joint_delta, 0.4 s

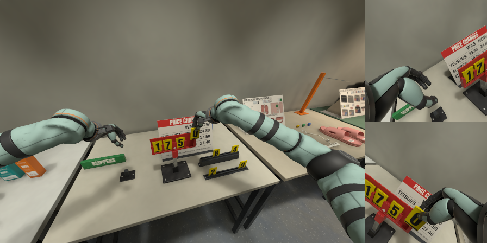R joints 73 46 -47 99 78 -80 76, 571 -58 316, 13 27 -95, 95 25 19, 0, tips 13 32 104, 20 46 106, 6 45 105. L joints 59 82 -43 123 85 -79 103, 492 249 302, 15 -31 -94, -97 -25 -7, 26, tips 13 -20 105, 20 -59 105, 5 -58 105. Torso joints 325. Base. Camera 112 2 628, 86 0 -52, 0 -100 0

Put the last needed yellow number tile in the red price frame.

R518460490454482507493499t501509497i499495498m499496498 L500501501501500501500499t500500500m500500500 B500500500
